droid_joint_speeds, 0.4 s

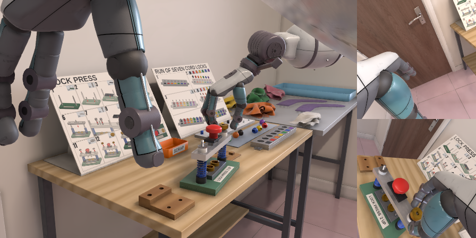R joints 153 68 -112 117 88 -53 20, 711 -264 141, 0 -1 -100, 85 53 -1, 31, tips 21 32 153, 34 83 154, 9 84 154. L joints 132 85 -62 123 86 -88 37, 598 428 307, 0 0 -100, -100 0 0, 119, tips 22 14 152, 30 -130 154, 6 -130 154. Torso joints 268. Base. Camera 396 625 387, 45 -86 -24, -88 -47 2

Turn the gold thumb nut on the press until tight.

[-0.25, -0.09, 0.22, -0.40, 1.08, -0.20, -1.94, 0.73, 0.000, 0.000, 0.000, 0.000, 0.000, 0.000, 0.000, 0.000, 0.000, 0.00, 0.00, 0.00, 0.00, 0.00, 0.00, 0.00, 0.00, 0.000, 0.000, 0.000, 0.000, 0.000, 0.000, 0.000, 0.000, 0.000, 0.001, 0.000, 0.000, 0.000]
